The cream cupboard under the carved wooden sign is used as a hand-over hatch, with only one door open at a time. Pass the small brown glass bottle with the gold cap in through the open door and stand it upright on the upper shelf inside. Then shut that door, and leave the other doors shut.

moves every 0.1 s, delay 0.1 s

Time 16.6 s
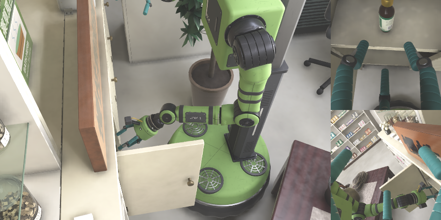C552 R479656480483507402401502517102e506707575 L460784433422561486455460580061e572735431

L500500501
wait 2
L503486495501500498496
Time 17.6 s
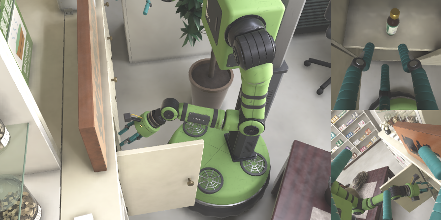C552 R479656480483507402401502517102e507707575 L464769427426567491455460580043e575734419

L517433470508510496491
L519434467508511497500e499481439
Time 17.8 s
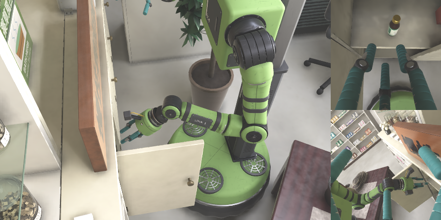C552 R479656480483507402401502517102e507707575 L467756421428570499458458580033e574732406

L521437464508511498490e502476439
L525443459507510498500e510471442
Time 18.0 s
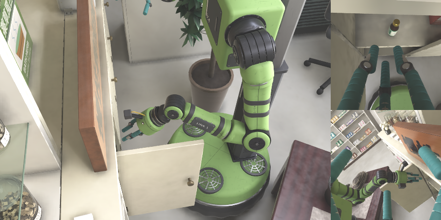C552 R479656480483507402401502517102e507707575 L469748417429570504460455580027e574730402

L529450454506509498500e519467447
L535463449504507498500e532465459
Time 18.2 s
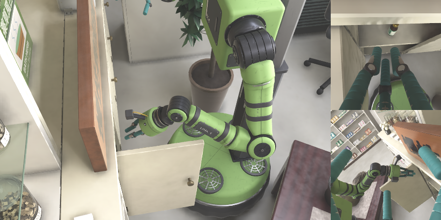C552 R479656480483507402401502517102e506707575 L472739411430571511464453581017e575726392

L540478445502506498500e542467473
L543500447501505498500e550473491
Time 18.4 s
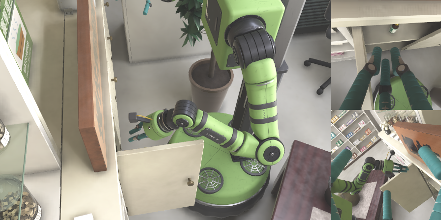C552 R479656480483507402401502517102e506707575 L477732404432571516467451581017e579721385

L543520451500504497497e551479504
L541538461499503497497e546486515
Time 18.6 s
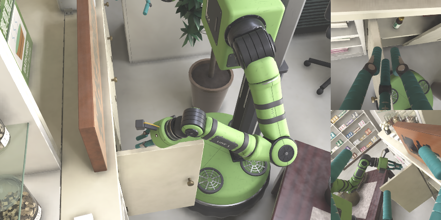C552 R479656480483507402401502517102e506707575 L485731394434572519470451582017e590715382

L536547473498502497500e539492521
L528546493498502497500e528499523
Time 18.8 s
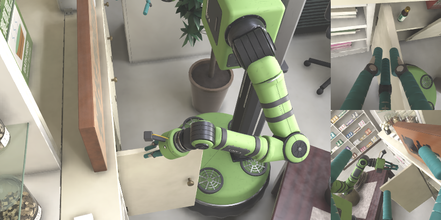C552 R479656480483507402401502517102e506707575 L490735388435573520470451582014e594714383

L518538511e520498517
L508525525e513496508
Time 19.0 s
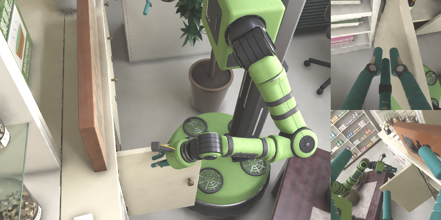C552 R479656480483507402401502517102e506707575 L496744386436574520471453583014e601713388

L502514532
L497506537500500501500
